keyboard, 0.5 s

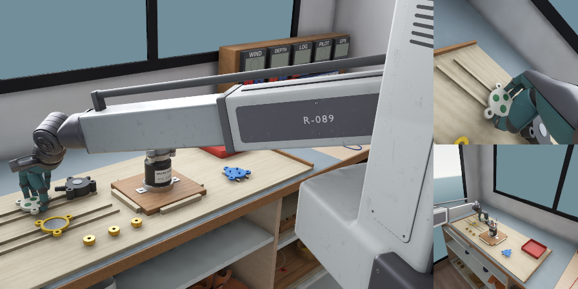R -409 542 934, 1 100 1, -71 0 70, 51, tips 14 13 122, 22 82 123, 3 77 123, -12 73 119, -27 75 107. Base. Camera 572, 1 38 92, 100 -3 0

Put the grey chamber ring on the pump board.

> f3 q1 x15 thumb -1 -12 3 index 1 10 1 middle -1 4 1
